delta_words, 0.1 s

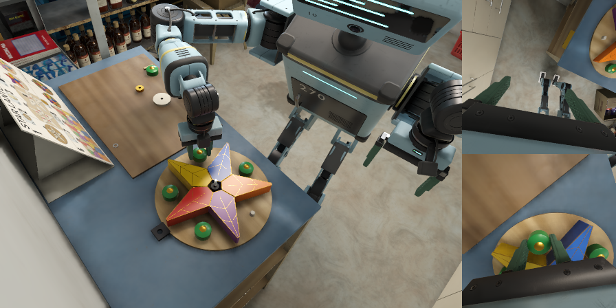R -24 738 566, 0 100 0, 94 0 33, 43. L 412 546 388, 0 100 0, -80 0 60, 110. Base. Camera 784, 7 79 61, 100 -9 0

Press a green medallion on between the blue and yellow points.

R down 1 tipaway 0 close 10 L right 0 B500500500
